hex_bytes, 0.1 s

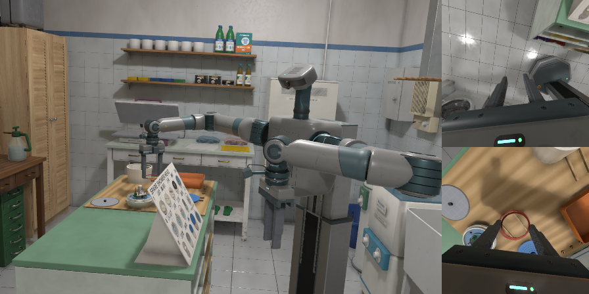R -337 522 1919, 0 100 0, 76 0 65, 81. L 166 439 989, 0 100 0, -29 0 96, 44. Base. Camera 640, 1 18 98, 100 -5 0

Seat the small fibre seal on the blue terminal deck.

73D71D7B7804805805733800800800800800800A74800800800
